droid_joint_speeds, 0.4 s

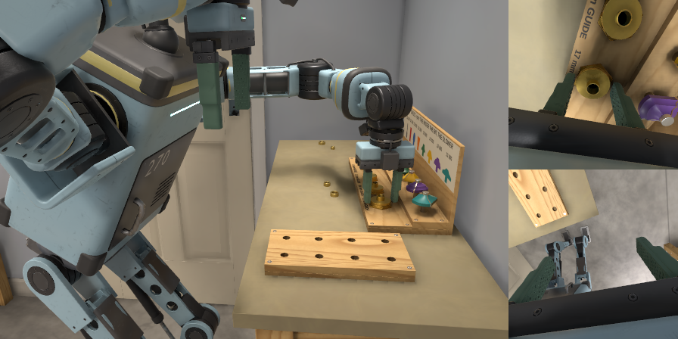R joints 152 59 -80 119 -54 114 -111, 349 -275 301, 1 -1 -100, 0 -100 1, 110. L joints 119 21 -93 82 91 -88 165, 565 94 37, 0 0 -100, 97 25 0, 49. Torso joints 386. Base. Camera 509 -751 396, -25 91 -33, 97 25 -4

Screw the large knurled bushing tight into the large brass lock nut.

[0.00, 0.00, 0.00, 0.00, 0.00, 0.00, 0.00, 0.00, 0.00, 0.01, 0.00, 0.02, -0.01, 0.01, 0.02, 0.61, 0.000, 0.000, 0.000, 0.000]
